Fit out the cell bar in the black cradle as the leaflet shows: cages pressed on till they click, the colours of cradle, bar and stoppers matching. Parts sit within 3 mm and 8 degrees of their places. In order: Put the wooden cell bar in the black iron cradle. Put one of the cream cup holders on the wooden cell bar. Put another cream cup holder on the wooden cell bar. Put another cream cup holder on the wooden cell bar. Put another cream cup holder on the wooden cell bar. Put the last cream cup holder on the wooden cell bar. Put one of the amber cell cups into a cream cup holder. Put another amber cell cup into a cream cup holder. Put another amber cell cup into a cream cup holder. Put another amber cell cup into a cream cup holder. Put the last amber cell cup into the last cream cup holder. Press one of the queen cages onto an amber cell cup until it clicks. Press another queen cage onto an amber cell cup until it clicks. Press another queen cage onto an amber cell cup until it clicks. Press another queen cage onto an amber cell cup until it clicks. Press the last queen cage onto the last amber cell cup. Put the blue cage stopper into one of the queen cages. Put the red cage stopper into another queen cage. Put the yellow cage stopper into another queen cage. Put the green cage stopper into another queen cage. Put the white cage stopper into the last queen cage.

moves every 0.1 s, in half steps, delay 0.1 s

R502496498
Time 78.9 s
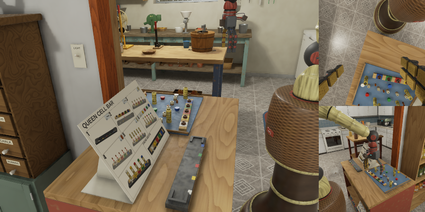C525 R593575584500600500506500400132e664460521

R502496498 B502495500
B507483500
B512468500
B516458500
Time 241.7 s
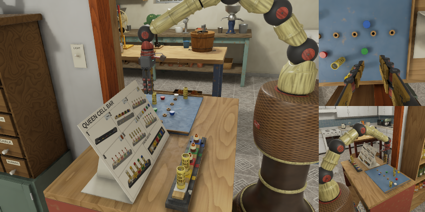C525 R484614548501600499470500405040e579504541

R460524597
R469526574
R481530547
R493526521
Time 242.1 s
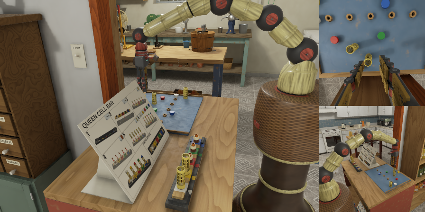C525 R476619566501600499470499405040e573515549

R501520504
R504510497
hold
R502496498
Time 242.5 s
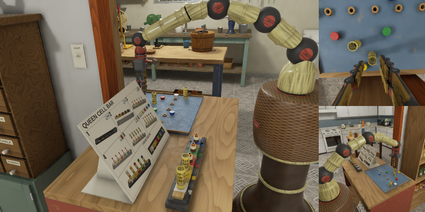C525 R475623568500600500470500405040e572517549

hold
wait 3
R503496495
R503496493
hold
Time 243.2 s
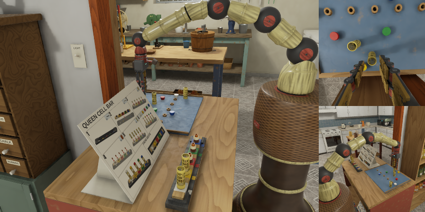C525 R475623567500600500470500405040e572516549

hold
hold
R504516501
R504534501
R504548501
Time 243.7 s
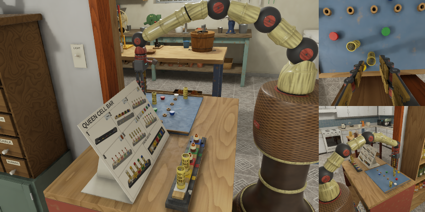C525 R475625567500600500470500405040e572518549

R502542500
R504532499
R504520497500500500476
hold
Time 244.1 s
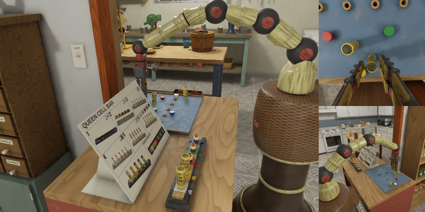C525 R475634568501600500470500405040e570522549

hold
R502496500
hold
hold
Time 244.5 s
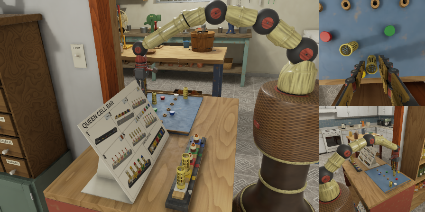C525 R475635568501600500470500405029e570522550

hold
hold
hold
hold
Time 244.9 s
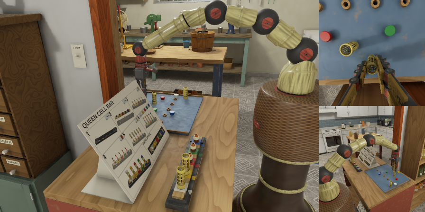C525 R475635568501600500470500405025e570522550

R504492497
R504478497
R505460495
R509446491
R513442482
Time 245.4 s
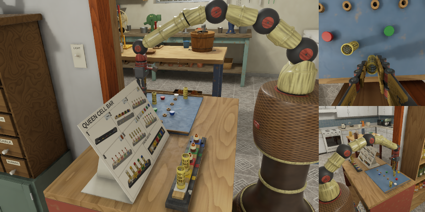C525 R476629567500600500470500405024e572518549

R518446471
R521452462
R529458451
R534462442
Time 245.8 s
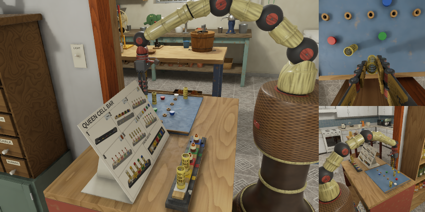C525 R479621561500600500470500405024e576510545

R540466431
R545472424
R548480416
R549484412
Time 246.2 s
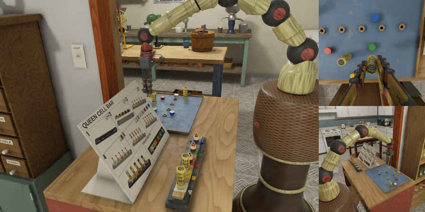C525 R487615548500600500470500405024e583500537

R554490405
R556490403
R558492400
R556490401
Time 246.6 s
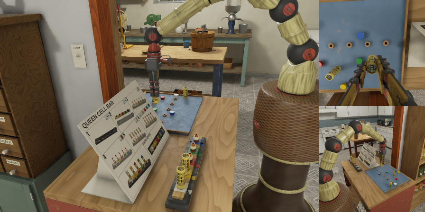C525 R497614529500600501470500405024e591492528

R553490399
R549490399
R545490398
R543490396
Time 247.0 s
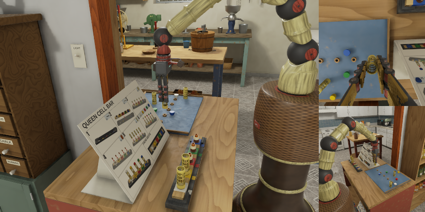C525 R507612508500600501470501405024e597487519

R541492395
R541492395
R536490393
R532490392
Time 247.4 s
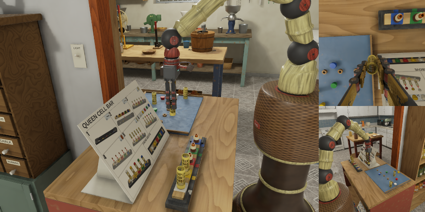C525 R515611486500600501470501405024e602486510

R526490391
R524490391
R520490392
R520492390
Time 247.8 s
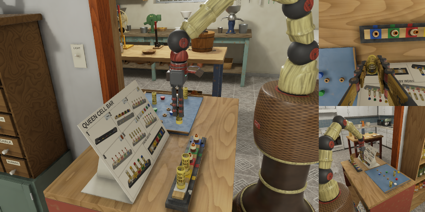C525 R520610464501600501470501405024e603487500

R518490390
R518492390
R518494394
R518500402
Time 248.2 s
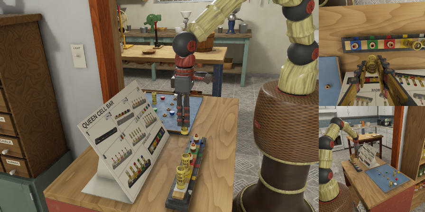C525 R524609439501600501470501405024e603491489

R513510425
R509520452
R505522481
R503516495
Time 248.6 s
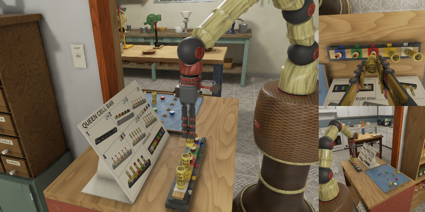C525 R526613427501600501470501405024e602495483

R503506504
hold
hold
hold
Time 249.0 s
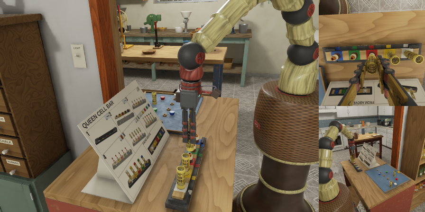C525 R526614427501600500470500405024e602496483

hold
R500496502
R501496506
hold
hold
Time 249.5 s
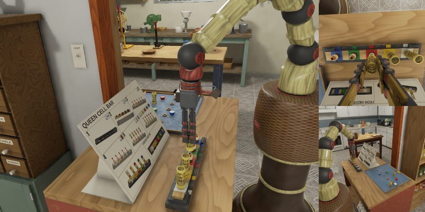C525 R526614427501600500470500405024e602496483

hold
R502508502
R502522500
R502530502
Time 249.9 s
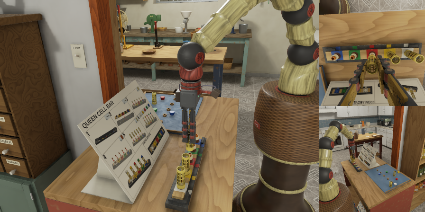C525 R526616428501600500470500405024e601497482

R502528502
R503520504
R503514504
R502508502
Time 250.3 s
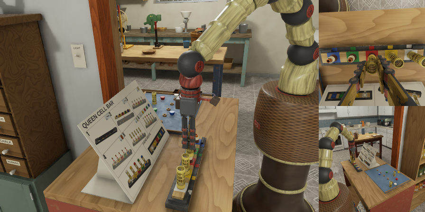C525 R526621427501600500470500405024e600499481

R502510502
R502510502
R503512504
R503512504
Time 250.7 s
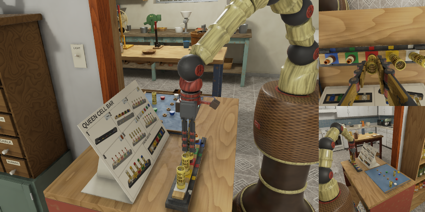C525 R526624427501600500470500405024e599500481

R502512502
R502510502
R502512502
R503512504
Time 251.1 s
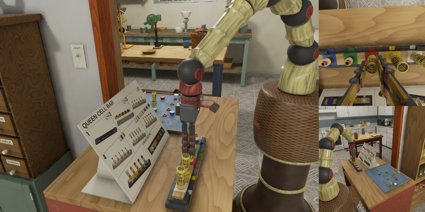C525 R526627427501600500470500405024e598501480

R502516502
hold
R505514503
R505502503
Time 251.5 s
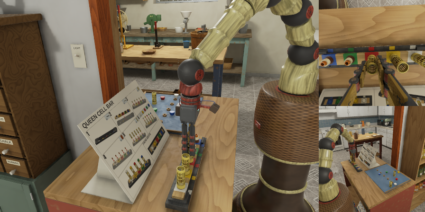C525 R526627427500600500470500405025e598502480

R505492503
R505488503
hold
R505488503
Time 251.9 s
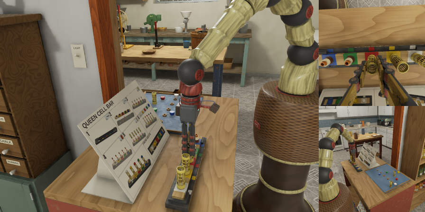C525 R526626427501600500470500405025e599501480

hold
hold
hold
R502500502
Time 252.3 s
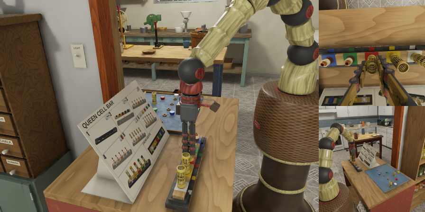C525 R526626427500600500470500405025e599501480

R502504502500500500510
R502504502
R502500502
hold
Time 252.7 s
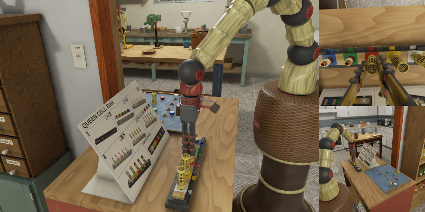C525 R526627427500600500470500405025e599501480

hold
hold
hold
hold
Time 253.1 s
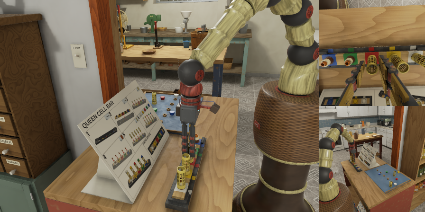C525 R526627427500600500470500405035e598502480

R503492504
R503472504
R501448504
R501430504
R501430508
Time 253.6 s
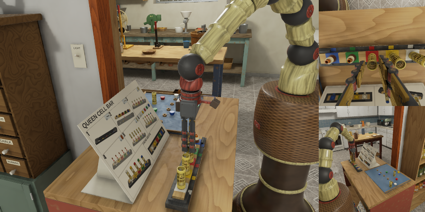C525 R526619428500600500470500405035e601498482

R499438518
R496446529500500500504
R492454540
R491462550
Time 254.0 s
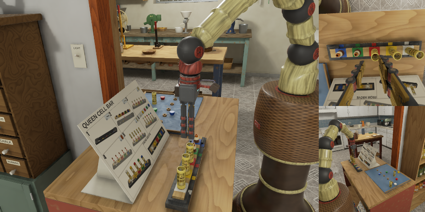C525 R525609432500600500470500405035e603492486

R487470561
R486478571
R482486582
R482492592
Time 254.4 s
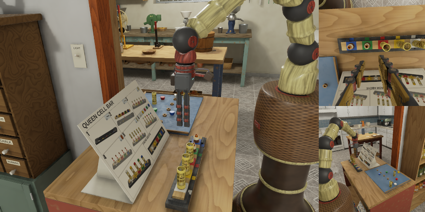C525 R522605446500600500470500405039e604488493

R479496600
R480504606
R476506609
R476508611
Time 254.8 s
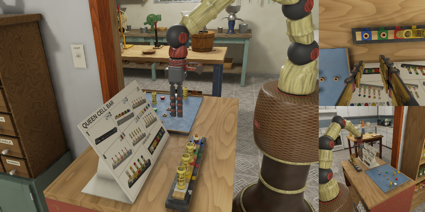C525 R517605466500600499470500405039e602486503

R476508611
R477508613
R477508613
R477508613
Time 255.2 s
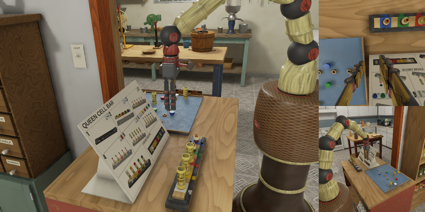C525 R510608491500600499470499405039e600486512

R477508613
R475508613
R475508613
R477510613
